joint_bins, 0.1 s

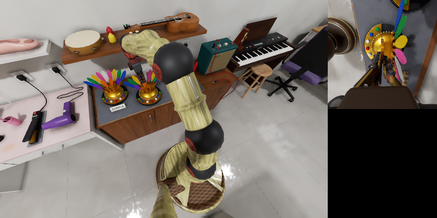R joints -16 20 22 71 -8 69 -76, 664 150 216, 1 -13 -99, 99 10 0, 2. Torso joints 33. Base. Camera 42 174 808, 49 -15 -86, -29 -96 0

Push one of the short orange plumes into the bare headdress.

128 128 128 128 128 127 128 0 128 128 128 128
